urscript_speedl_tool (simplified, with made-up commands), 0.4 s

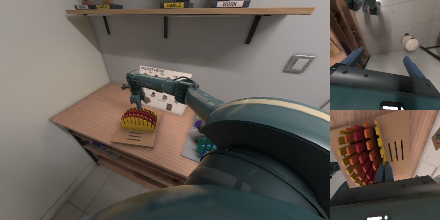R -161 463 560, 0 100 1, 15 -1 99, 3. L -404 127 -147, -1 100 0, -71 0 -71, 110. Base. Head -45 41. Camera 585, 0 65 76, 100 0 0

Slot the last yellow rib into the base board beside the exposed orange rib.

right: speedl(in_tool([-0.001, 0.003, -0.015, 0.00, 0.01, 0.00]), a=5)
right: rq_move(225)
left: speedl(in_tool([0.000, 0.000, 0.000, 0.00, 0.00, 0.00]), a=5)
left: rq_move(0)
set_base([0.000, 0.000, 0.000])
set_head([0.00, 0.00])
